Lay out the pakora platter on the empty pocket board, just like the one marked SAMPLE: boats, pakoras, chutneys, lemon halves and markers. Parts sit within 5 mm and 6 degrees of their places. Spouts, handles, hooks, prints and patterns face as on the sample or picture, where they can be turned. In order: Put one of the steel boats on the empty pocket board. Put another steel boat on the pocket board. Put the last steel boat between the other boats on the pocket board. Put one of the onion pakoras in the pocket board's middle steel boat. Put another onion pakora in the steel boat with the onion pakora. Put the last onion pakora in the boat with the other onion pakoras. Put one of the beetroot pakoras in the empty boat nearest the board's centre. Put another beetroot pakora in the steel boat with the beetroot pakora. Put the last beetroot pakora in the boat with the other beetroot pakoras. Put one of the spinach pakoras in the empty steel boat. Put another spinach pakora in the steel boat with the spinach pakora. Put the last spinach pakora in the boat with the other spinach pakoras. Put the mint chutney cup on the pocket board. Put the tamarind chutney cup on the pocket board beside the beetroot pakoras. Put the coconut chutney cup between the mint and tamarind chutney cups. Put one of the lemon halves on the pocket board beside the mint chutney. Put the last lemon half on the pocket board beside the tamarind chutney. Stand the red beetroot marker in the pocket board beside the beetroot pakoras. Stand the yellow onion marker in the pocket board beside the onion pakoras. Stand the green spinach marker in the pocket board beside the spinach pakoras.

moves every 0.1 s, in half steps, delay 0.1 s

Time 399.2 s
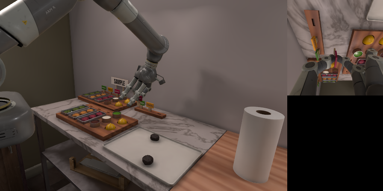C517 R496573479471594518437495423000t500489675i530604673m500510677r470603673e451457411

R389500495499498502500
R391504494
R398506494
R422512497
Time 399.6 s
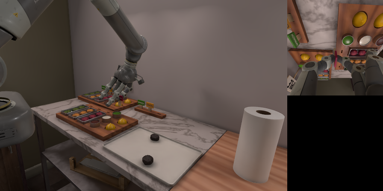C517 R472573477471594518437495422000t500489675i530604673m500510677r470603673e439447408

R452518497
R479514499
hold
hold
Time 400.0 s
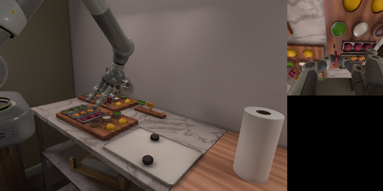C517 R460576477471594518437495422000t500489675i530604673m500510677r470603673e434444408

R500500500
hold
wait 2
R501504503496498499500
R501510503495496496500
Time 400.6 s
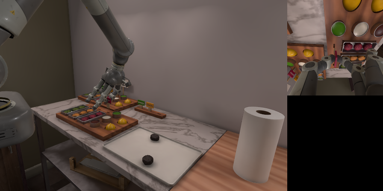C517 R460576477470594517437495422000t500489675i530604673m500510677r470603673e434445409

R499512502493496495500
R500510500493498495500
R501510503495498496500
R501512503495498496500
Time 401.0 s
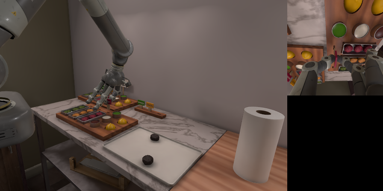C517 R460578477473595512439493421000t500489675i530604673m500510677r470603673e433446411

R501512503493498495500
R499510502493498497500
R497510501
R497508501499498502500
